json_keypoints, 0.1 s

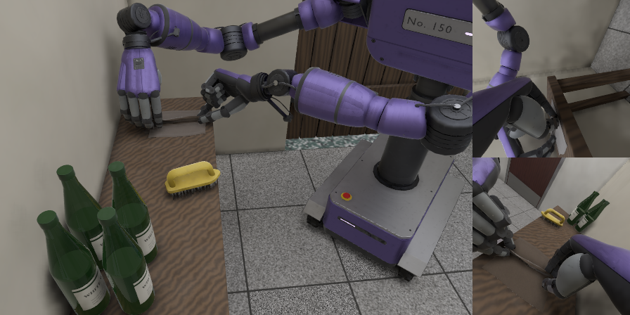R 806 -692 27, -2 -1 -100, 67 74 -2, 17, tips 26 60 217, 37 102 219, 7 103 219, -22 104 213, -48 108 191. L 681 -581 19, 67 -48 -56, 57 82 -3, 0, tips 27 -70 215, 29 -96 217, 12 -78 109, -17 -75 98, -39 -73 89. Camera 1427 183 748, -58 -48 -66, -63 77 0
{"right": {"points": [808.1, -691.3, 146.5, 793.7, -705.9, 26.9, 818.1, -678.7, 26.2], "thumb": [26.4, 60.0, 217.4], "index": [36.6, 102.5, 219.1], "middle": [6.9, 103.1, 219.0], "ring": [-21.6, 104.4, 212.6], "little": [-48.4, 108.0, 191.5]}, "left": {"points": [600.6, -523.4, 86.6, 687.1, -573.1, 19.2, 675.8, -589.6, 19.7], "thumb": [26.8, -70.1, 215.1], "index": [28.7, -95.9, 217.2], "middle": [11.8, -78.5, 109.1], "ring": [-17.3, -74.9, 97.8], "little": [-38.8, -73.3, 88.9]}}

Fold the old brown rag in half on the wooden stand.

{"right": {"points": [808.5, -691.3, 144.0, 793.6, -706.2, 24.4, 818.3, -678.6, 23.6], "thumb": [26.4, 59.6, 217.5], "index": [36.6, 103.4, 219.0], "middle": [6.9, 103.2, 219.1], "ring": [-21.6, 104.9, 212.3], "little": [-48.3, 108.1, 191.5]}, "left": {"points": [601.7, -523.5, 83.7, 688.3, -572.7, 16.0, 677.0, -589.2, 16.5], "thumb": [27.9, -77.5, 212.9], "index": [29.7, -87.5, 214.1], "middle": [11.7, -78.6, 109.2], "ring": [-17.5, -75.3, 97.3], "little": [-38.2, -73.3, 89.0]}}
